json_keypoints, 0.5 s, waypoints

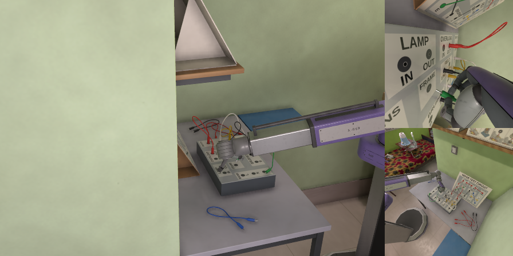R 410 -499 908, -78 14 -60, -18 -98 0, 0, tips 18 37 104, 19 56 103, 7 32 70, -8 29 64, -17 31 56. Base. Camera 1577 698 1928, -53 -71 -47, -80 60 0
{"arm": {"points": [503.8, -516.4, 980.6, 411.5, -489.2, 908.2, 407.9, -508.9, 908.2], "thumb": [17.7, 37.2, 104.1], "index": [19.3, 56.3, 102.7], "middle": [6.8, 32.4, 70.3], "ring": [-7.8, 28.6, 64.2], "little": [-16.6, 31.2, 56.4]}, "base": [0.0, 0.0, 0.000]}

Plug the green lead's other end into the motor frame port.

{"arm": {"points": [503.8, -516.2, 974.9, 411.3, -489.1, 902.6, 407.7, -509.0, 902.6], "thumb": [20.6, 56.2, 90.1], "index": [22.3, 41.3, 92.7], "middle": [6.7, 32.4, 71.0], "ring": [-8.1, 29.1, 63.1], "little": [-15.9, 31.3, 57.2]}, "base": [-0.1, 0.0, 0.000]}
